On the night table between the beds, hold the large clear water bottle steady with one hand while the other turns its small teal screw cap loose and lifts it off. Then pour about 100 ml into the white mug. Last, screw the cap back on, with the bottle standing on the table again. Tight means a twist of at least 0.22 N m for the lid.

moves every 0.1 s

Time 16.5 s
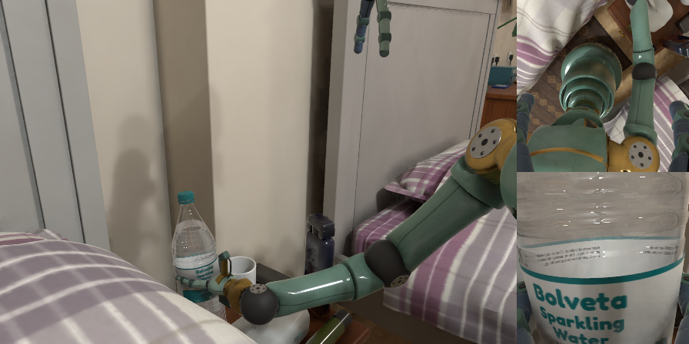C519 R469612424430505571571500570078t500455597i500545597e559601411 L532503371500600500495500600083t500550596i500451597e562492325

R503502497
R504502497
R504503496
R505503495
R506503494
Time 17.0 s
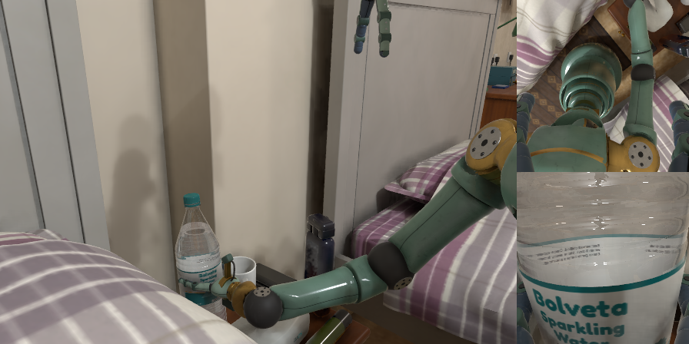C519 R471612422430505571571500570078t500455597i500545597e561603410 L532503371500600500495500600083t500550596i500451597e562492325

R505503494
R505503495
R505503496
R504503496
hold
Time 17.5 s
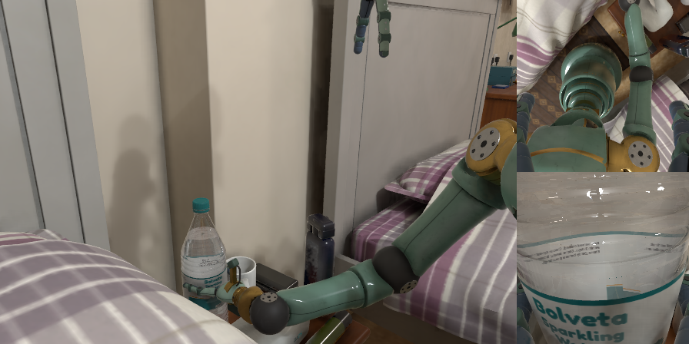C519 R474613419430505571571499570078t500455597i500544597e563604409 L532504371500600500495500600083t500550596i500451597e562492325

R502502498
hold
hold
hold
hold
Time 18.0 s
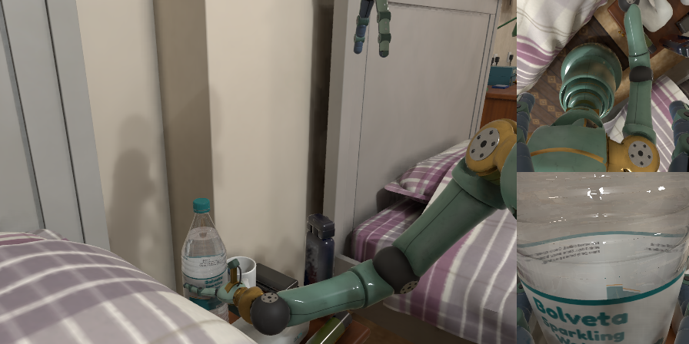C519 R474613419430505571571499570078t500455597i500544597e563604409 L532503372500600500495500600083t500550596i500451597e562492325

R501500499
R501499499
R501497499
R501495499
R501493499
